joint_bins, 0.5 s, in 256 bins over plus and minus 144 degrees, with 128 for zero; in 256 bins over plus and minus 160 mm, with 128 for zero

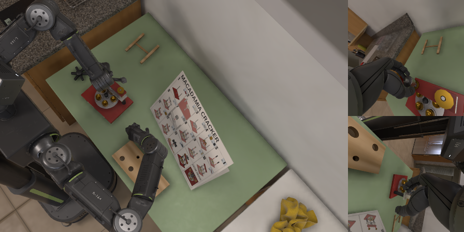R joints 82 89 -102 122 131 -49 -142, 380 -246 155, 58 41 -71, -66 74 -11, 44, tips 13 11 104, 20 67 106, 5 68 106, -8 34 55, -18 32 50. L joints 123 -5 -126 107 101 -81 157, 425 7 189, 0 0 -100, -51 -86 0, 30, tips 12 -18 104, 20 -61 105, 5 -61 105, -9 -34 55, -18 -34 49. Torso joints 739. Base. Camera 155 -612 1550, 25 21 -94, 74 -67 4

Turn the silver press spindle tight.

128 128 128 128 128 128 128 140 128 128 128 128 128 128 128 128 128 128 128 128 128 128 128 129 133 128 137 114 134 117 76 128 127 128 128 134 128 128 130 128 128 128 128 128 129 129 127 128 128 128
